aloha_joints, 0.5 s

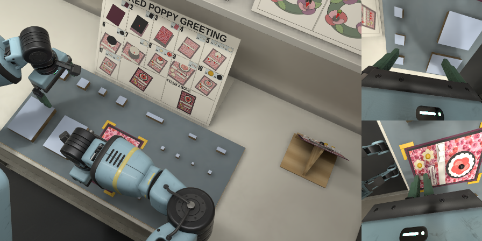R joints 96 14 -97 103 78 -83 0, 388 -2 42, 0 0 -100, 100 1 0, 10. L joints 83 33 -61 85 69 -103 -46, 543 221 100, 0 0 -100, -100 0 0, 110. Torso joints 478. Base. Camera 211 -362 1107, 37 20 -91, 48 -88 0
[1.440, 0.581, -1.068, 1.487, 1.197, -1.789, -0.797, 1.00, 1.677, 0.251, -1.699, 1.796, 1.360, -1.444, -0.006, 0.09, 0.478, 0.000, 0.000, 0.000]

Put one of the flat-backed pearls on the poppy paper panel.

[1.441, 0.579, -1.068, 1.483, 1.197, -1.789, -0.800, 1.00, 1.641, 0.242, -1.722, 1.765, 1.323, -1.417, -0.018, 0.08, 0.478, 0.000, 0.000, 0.000]
